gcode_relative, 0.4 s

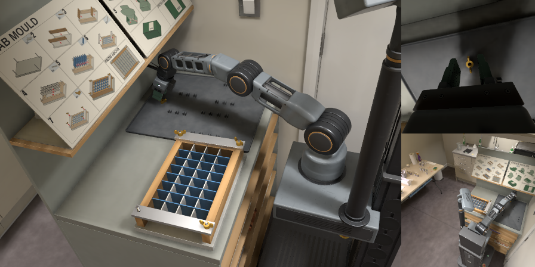R 750 -161 53, 41 1 -91, 3 -100 0, 38. Base. Camera 18 934 968, 34 -66 -67, -92 -37 -10

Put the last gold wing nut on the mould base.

G91 G1 X0.3 Y-0.1 Z-22.0
